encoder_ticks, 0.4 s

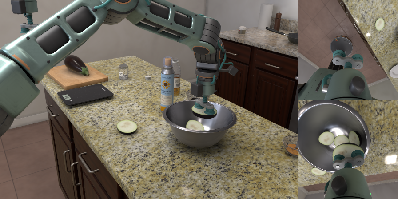R joints 123 18 -42 68 -42 -50 33, 571 -565 137, -1 0 -100, -61 -79 1, 0. L joints 152 -8 57 82 53 -66 5, 455 -52 363, 0 0 -100, 0 -100 0, 40. Torso joints 727. Camera -265 -697 540, 86 32 -40, 35 -94 0
3447,2253,1568,2819,1572,1484,2428,0,3781,1953,2695,2985,2650,1292,2102,40,727

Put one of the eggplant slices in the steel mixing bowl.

3342,2263,1649,2736,1615,1507,2460,0,3782,1954,2696,2986,2650,1292,2102,40,727
